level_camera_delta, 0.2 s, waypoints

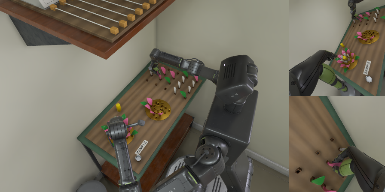R 65 1120 1125, 56 83 -2, -73 51 45, 3, tips 14 36 125, 24 53 126, 6 55 125, -10 40 60, -21 40 54. L -151 882 487, 0 100 0, 31 0 -95, 96, tips 15 12 123, 21 -106 124, 4 -106 125, -13 -107 122, -28 -104 102. Base. Camera 1192, -3 78 63, 100 4 0

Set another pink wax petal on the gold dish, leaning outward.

R500487498500501500497t503519493i499494497m500496498r500500499l500501498 L500500500t500500500 B500500500
